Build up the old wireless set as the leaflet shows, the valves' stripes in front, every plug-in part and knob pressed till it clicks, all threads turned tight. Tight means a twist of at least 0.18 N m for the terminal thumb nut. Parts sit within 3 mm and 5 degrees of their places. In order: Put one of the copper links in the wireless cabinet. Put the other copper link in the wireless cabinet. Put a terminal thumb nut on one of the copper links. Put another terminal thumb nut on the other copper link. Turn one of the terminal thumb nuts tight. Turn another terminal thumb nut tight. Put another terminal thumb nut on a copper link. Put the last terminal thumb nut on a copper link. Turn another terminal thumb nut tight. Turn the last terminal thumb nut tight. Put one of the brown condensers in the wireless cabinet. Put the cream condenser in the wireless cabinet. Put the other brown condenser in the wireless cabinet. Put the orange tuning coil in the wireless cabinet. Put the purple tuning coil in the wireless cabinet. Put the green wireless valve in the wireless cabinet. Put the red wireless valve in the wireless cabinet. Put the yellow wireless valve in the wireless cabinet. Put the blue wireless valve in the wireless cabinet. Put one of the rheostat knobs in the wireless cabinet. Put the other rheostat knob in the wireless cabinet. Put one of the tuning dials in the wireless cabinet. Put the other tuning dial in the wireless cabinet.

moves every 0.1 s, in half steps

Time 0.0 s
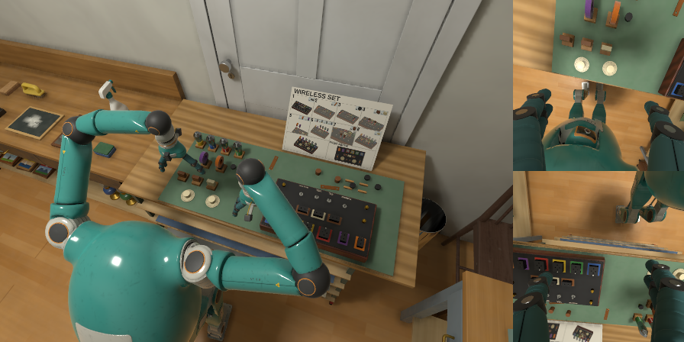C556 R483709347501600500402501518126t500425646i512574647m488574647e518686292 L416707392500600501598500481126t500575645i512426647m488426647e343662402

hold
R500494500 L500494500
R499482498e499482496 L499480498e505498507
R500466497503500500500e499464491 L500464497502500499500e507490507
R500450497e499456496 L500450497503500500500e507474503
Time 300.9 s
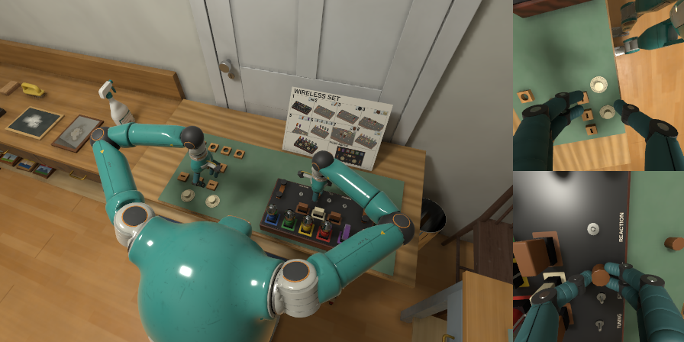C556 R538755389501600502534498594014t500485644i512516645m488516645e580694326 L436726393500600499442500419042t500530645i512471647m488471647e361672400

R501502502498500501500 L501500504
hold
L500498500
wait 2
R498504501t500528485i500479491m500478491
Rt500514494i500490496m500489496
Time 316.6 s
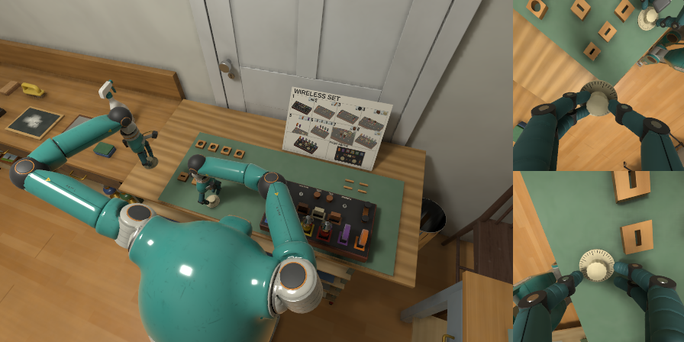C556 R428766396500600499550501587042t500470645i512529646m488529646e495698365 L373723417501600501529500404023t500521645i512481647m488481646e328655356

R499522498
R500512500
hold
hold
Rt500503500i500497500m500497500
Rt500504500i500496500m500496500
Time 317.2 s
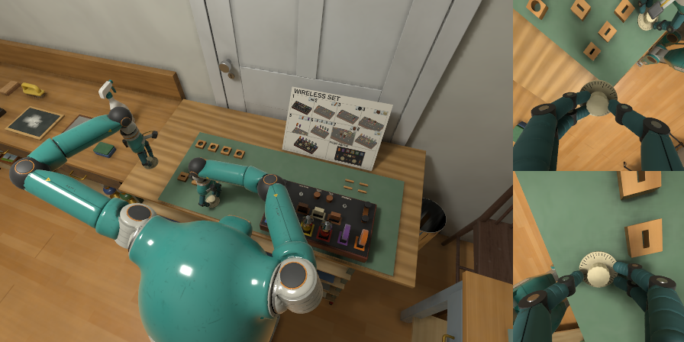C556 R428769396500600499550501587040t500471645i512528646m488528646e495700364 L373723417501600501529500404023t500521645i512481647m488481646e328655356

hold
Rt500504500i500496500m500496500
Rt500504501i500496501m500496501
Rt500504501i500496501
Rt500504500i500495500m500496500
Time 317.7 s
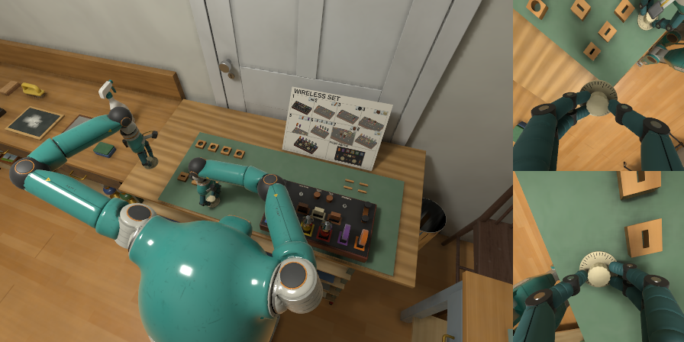C556 R428769396500600499550501587028t500477646i512522647m488523647e495700364 L373723417501600501529500404023t500521645i512481647m488481646e328655356

Rt500506500i500494500m500495500
Rt500503500i500494500m500495500
Rt500501500i500499500m500499500
Rt500506498i500495498m500497499
Rt500511495i500492496m500493497
Rt500515494i500489496m500490496
hold
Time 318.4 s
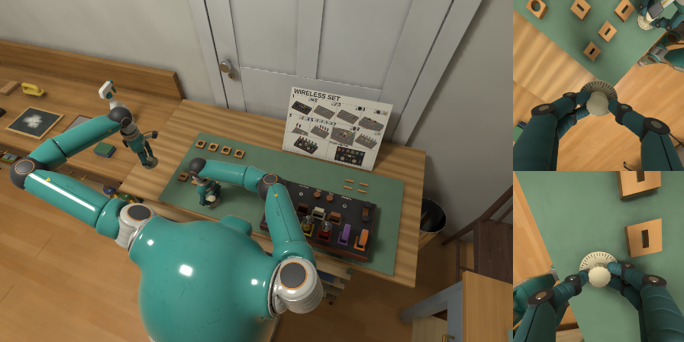C556 R428769396500600499550501587023t500479645i512520647m488520647e495700365 L373723417501600501529500404023t500521645i512481647m488481646e328655356

Ri500489497
hold
hold
hold
R500496500
R502478499
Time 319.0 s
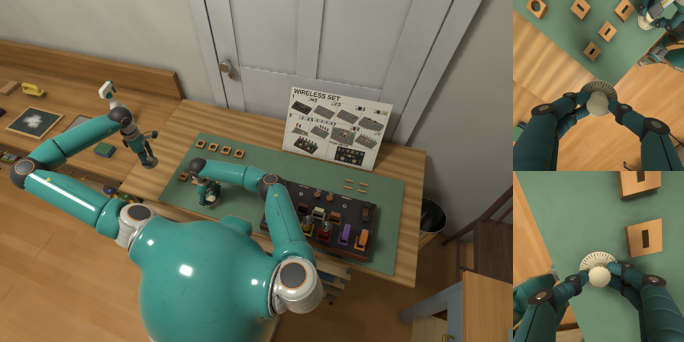C556 R428769396500600499550501587023t500480645i512520647m488520646e495700365 L373723417501600501529500404023t500521645i512481647m488481646e328655356

R504458499 L504500500
R509438496 L528500496500504500500
R519424493500502500500 L555500492500510500500
R538416488500504500500 L579500488500516500500
R554414480500504500500e566464510 L593500486500518500500
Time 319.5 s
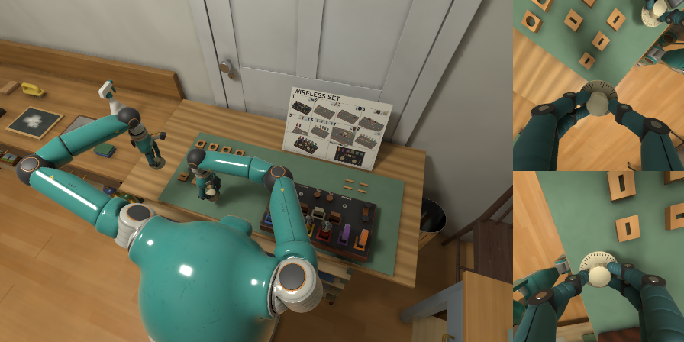C556 R432752394500600500551500586023t500480645i512520647m488520646e503690367 L383723415501600501522500403023t500521645i512481647m488481646e330658362

R569422474500504500500 L603502485498518501500
R581430470499506498500 L607502483498518501500e540536583
R586442468497506499500 L607502483500520500500e549528580
R590450466 L607502483500520500500
R597458463497504499500 L607504483500520500500
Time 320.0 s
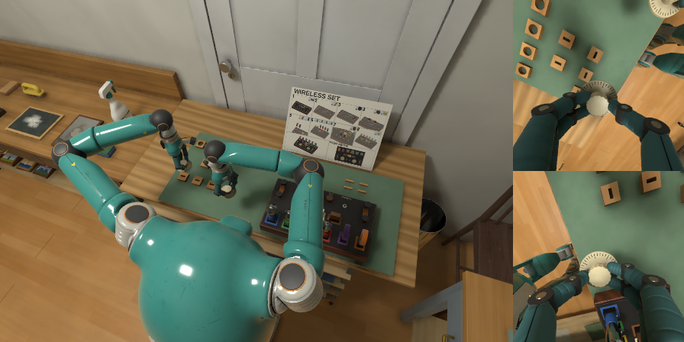C556 R454734386500600501555500584023t500480645i512520647m488520646e526683366 L412723411500600500505500400023t500521645i512481647m488481646e342667384

R599462463 L608504485499520498500
R601470462498504501500 L608504485499520498500
R601474462498504501500 L609506483500520500500
R601476462499504498500e595468447 L609506483502520499500
R603478461499504498500e594462437 L607506483500520500500
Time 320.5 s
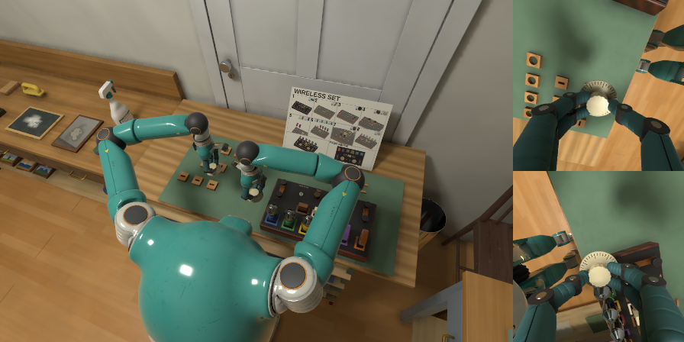C556 R481725376500600501558499582023t500480645i512520647m488519646e553678355 L441725406501600500486500401023t500521645i512481647m488481646e366675403

R601480462497504499500e591476429 L605506484500518500500
R603486461497506499500 L607508483500518500500
R604486463 L608510485501520497500
R603488461498504501500 L608510485501520497500e607504511
R603490461498504501500 L607512483500520500500e607500505
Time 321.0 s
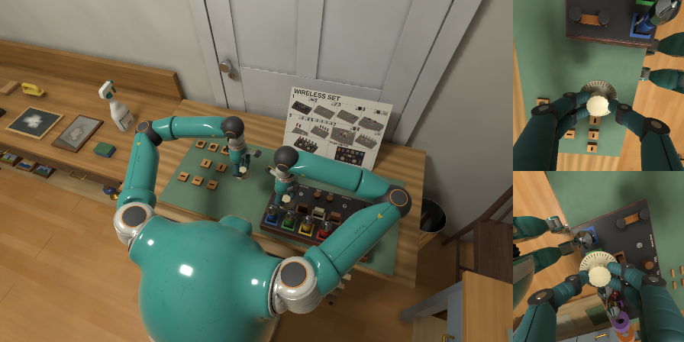C556 R509721365500600500561500579023t500480645i512520647m488519646e576674333 L470727401501600500468500405023t500521645i512481647m488481646e396678410

R603492461499504498500 L607514483500520500500
R603494461499504498500 L605516484501520497500
R606492462500504500500 L605516484501520497500
R605494461500504500500e528474374 L604522482499520498500
R603496461499504498500e515468381 L603528483500518500500
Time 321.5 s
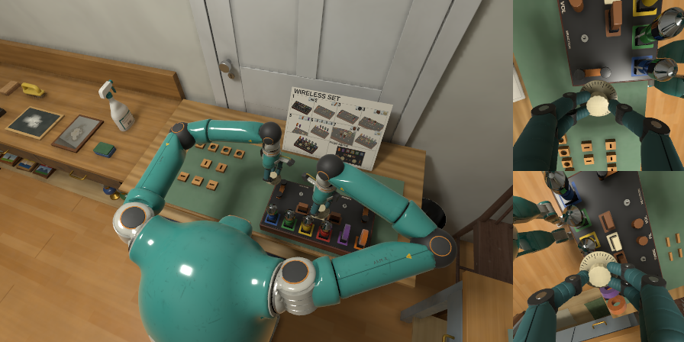C556 R537719355500600501564500577023t500480645i512520647m488519646e589670301 L499732397500600499451500413023t500521645i512481647m488481646e425680406

R603498461499504498500e505472387 L599532486502518499500
R601500462499504498500 L593542486501520497500
R594498465501504497500 L581546489501518497500
R581502470500504500500 L561554492501514497500
R562512477 L537554495501510497500
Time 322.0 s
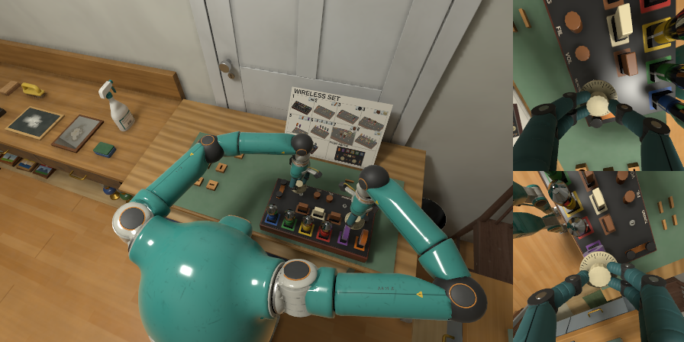C556 R563719345500600500567500574023t500480645i512520647m488519646e587662274 L522743393500600500437500422023t500521645i512481647m488481646e447684394

R541518485499502498500 L515546499499508498500t500488496i500511497m500510497
R521514492 L503528501
hold
Rt500513496i500488496
hold
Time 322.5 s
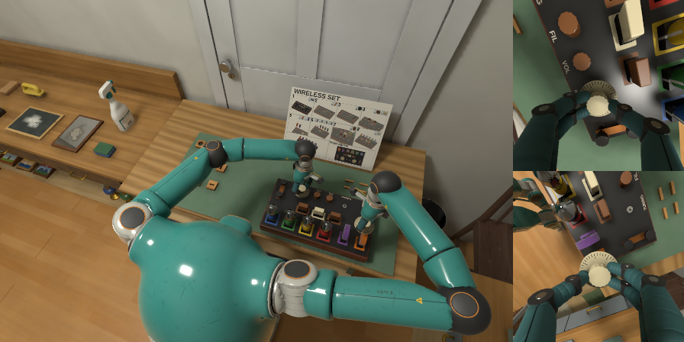C556 R568722343501600500568500574023t500480645i512520647m488519646e586660270 L524750393501600499435500424023t500521645i512481647m488481646e449688393

hold
L498502501502500499500
L498506501504500499500
L498508501
L498508501
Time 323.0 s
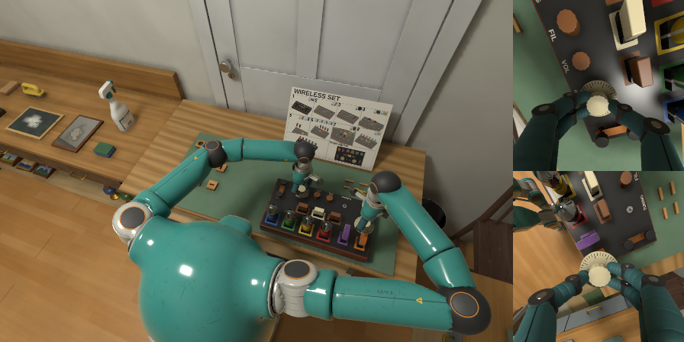C556 R568722343501600500568499574023t500480645i512520647m488519646e586660270 L524751393502600501435502424023t500521645i512481647m488481646e448688393

L500508500
L500508500
L500510500
L500510500
L500508500
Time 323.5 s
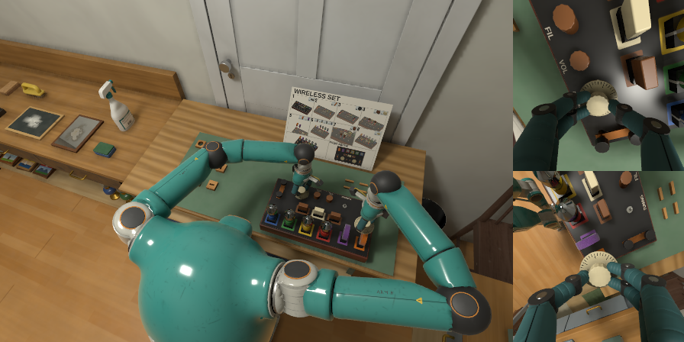C556 R568722343501600500568499574023t500480645i512520647m488519646e586660270 L524753393502600501435502424023t500521645i512481647m488481646e448689393

L500508500
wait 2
L500500500
hold
Lt500485494i500513495m500512495
L500504500t500475489i500521492m500520492
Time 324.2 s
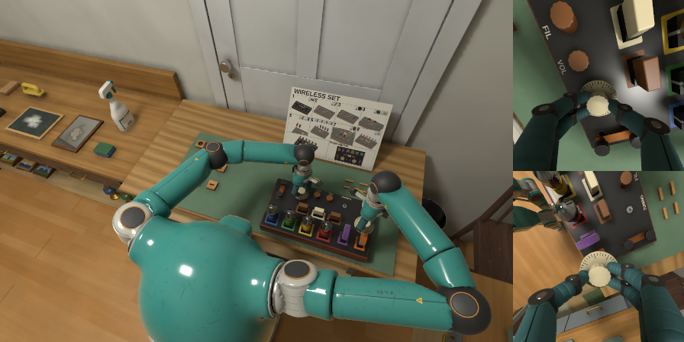C556 R568722343501600500568499574023t500480645i512520647m488519646e586660270 L524754393502600501435502424023t500521645i512481647m488481646e448690393

L500508500t500470485i500525489m500524489
L500510500
L500510500t500475489i500520492m500519492
L500514500t500476489
L500516500t500473487i500522490m500521491
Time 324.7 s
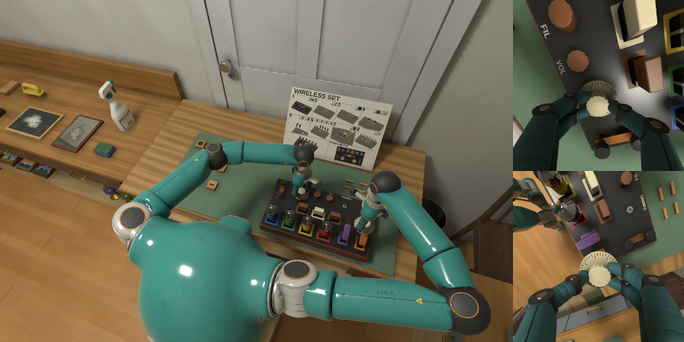C556 R568722343501600500568499574023t500480645i512520647m488519646e586660270 L524755392502600501435502424021t500520645i512482646m488482646e448691393

L500520500t500470485i500525489m500523490
L500524500
L501526502
L501528502
R503502503 L503502501500500500500
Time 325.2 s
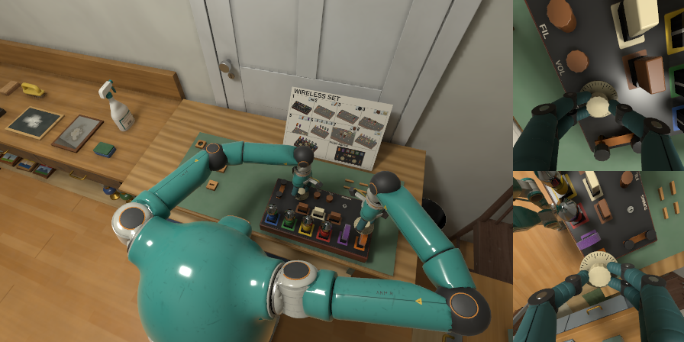C556 R568722343501600500568499574023t500480645i512520647m488519646e586660271 L524756392502600501435502424021t500520644i512482646m488482645e448691392

L501500502
R501498502
hold
hold
hold
Lt500473487i500522491m500520492
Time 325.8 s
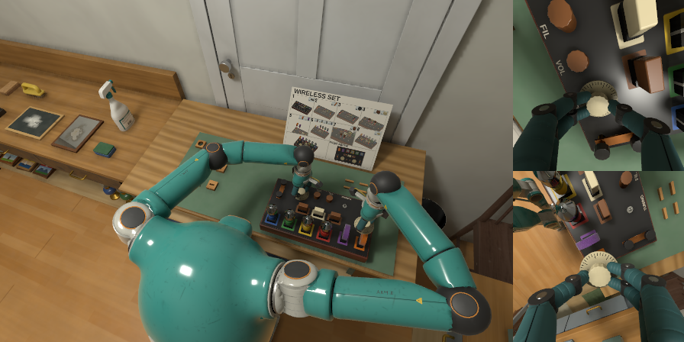C556 R568722343501600500568499574023t500480645i512520647m488519646e586660270 L524755392502600501435502424021t500520644i512482646m488482646e448691393

R500502504500502500500 L501502502t500487496i500510497m500510497
R497502527500510500500 Lt500501500i500499500m500499500
R494504553498520501500 L501498502t500502500i500498500m500498500
R492508576498528501500 L500484500t500503500i500497500m500497500
R490516587500534500500 L498464501498498501500t500503500i500497500m500497500
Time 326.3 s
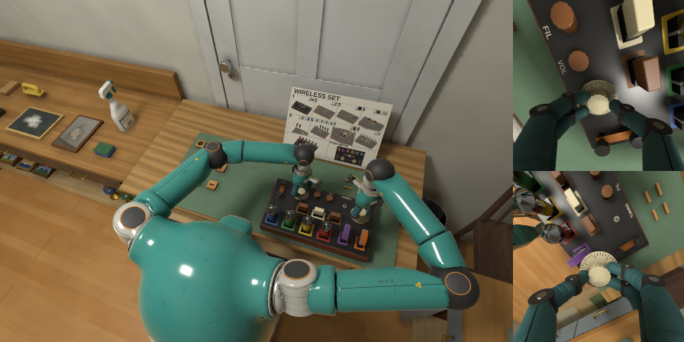C556 R567723355500600499579500562023t500480645i512520647m488519646e589667282 L524753393502600501435502424028t500524645i512479647m488479646e448690393

R488524588500536500500 L489442504498496501500t500505500i500494500m500495500
R489536583500536500500 L475432507500492500500t500503500m500495500
R490552576502536499500 L452430514500490500500t500502500
R492566565502536499500 L429438522499490503500
R495574544500534500500 L415448530499490503500
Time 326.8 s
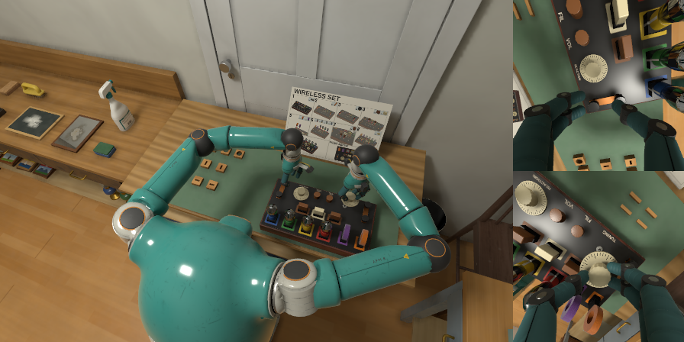C556 R564736376500600499595501532023t500480645i512520647m488519646e589680304 L512736397502600501441502419037t500527645i512474647m488474646e438681400

R497574527500530500500e494530524 L407458531498488501500m500499501
R498566511502522499500 L402470530498488501500
R500550504502512499500 L401476531499488503500t500501500
R499530498502506499500 L399484534499488503500
L401486533498490501500
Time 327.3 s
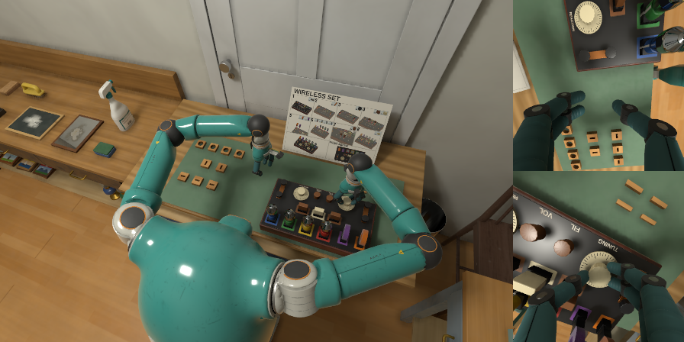C556 R564749378500600500598500517023t500480645i512520647m488519646e588687307 L485728406502600501450501413038t500528645i512473647m488473647e412677408

L399488534498490501500
L397492534499488503500
L399494534499488503500
L403496532498488501500
L411498529498490501500
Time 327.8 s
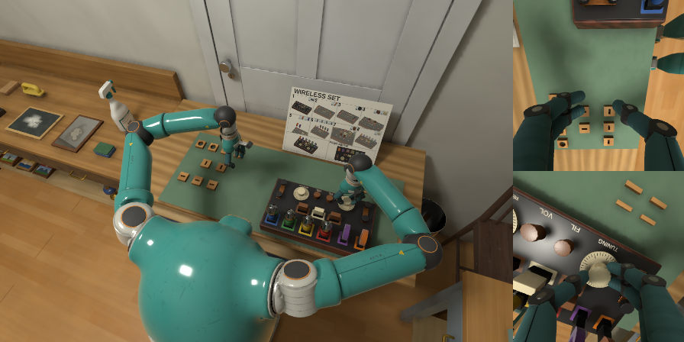C556 R564749378500600500598500518023t500480645i512520647m488519646e588686307 L461726414501600500459501409038t500528645i512473647m488473647e386676408

L422498525499492503500
L437498519501494502500
L452500516500494500500
L474500510
hold
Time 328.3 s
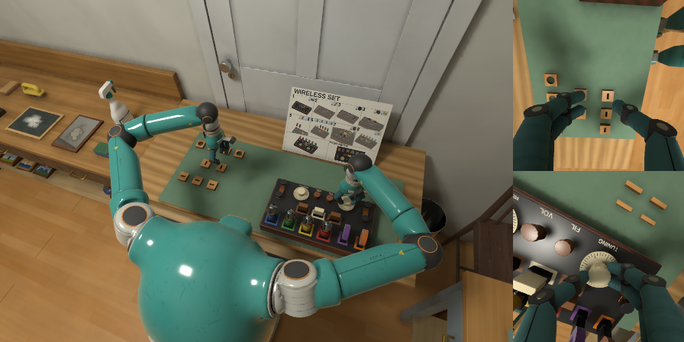C556 R564749378500600500598500518023t500480645i512520647m488519646e588686307 L445726419501600500465500406038t500528645i512473647m488473647e372675404

hold
hold
R499502503
R497504503
R496508501
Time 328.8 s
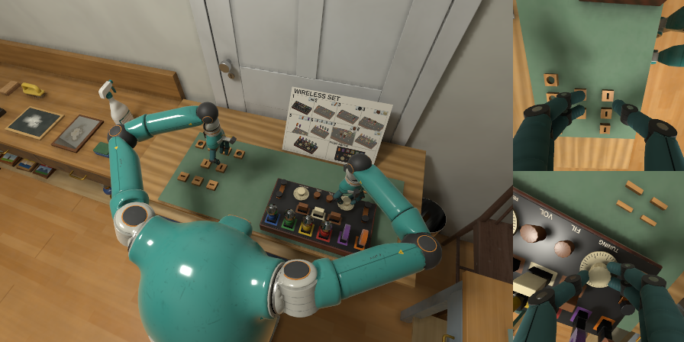C556 R564750378500600500598500518023t500480645i512520647m488519646e588687308 L446726419501600500464500407038t500528645i512473647m488473647e372675405

R498510501
R500510500
R500510500
R500512500
R500512500
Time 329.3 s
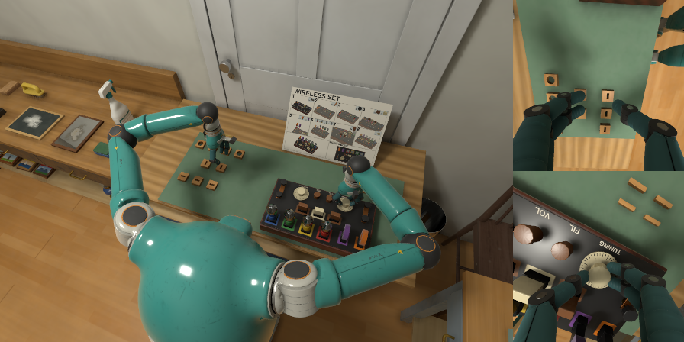C556 R564752378500600500598500518023t500480645i512520647m488519646e588688308 L446726419501600500464500407038t500528645i512473647m488473647e372675405

R500508500
R500504500
hold
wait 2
R500502500t500521491i500482493m500485495
R500506500t500530485i500475489m500478492
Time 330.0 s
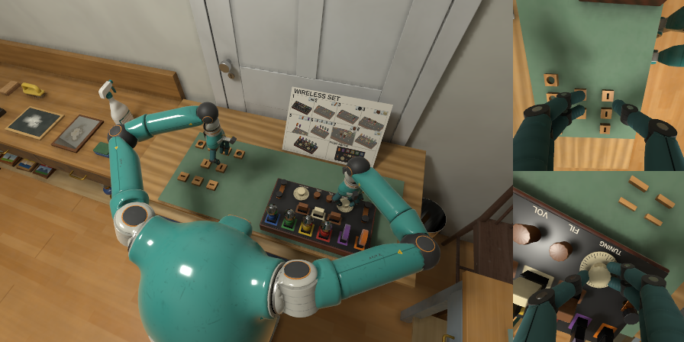C556 R564753378500600500598500518023t500480645i512519647m488519646e588689308 L446726419501600500464500407038t500528645i512473647m488473647e372675405

R500510500t500530484i500474488m500477491
R502512499
R502514499
R502518499
R502524499
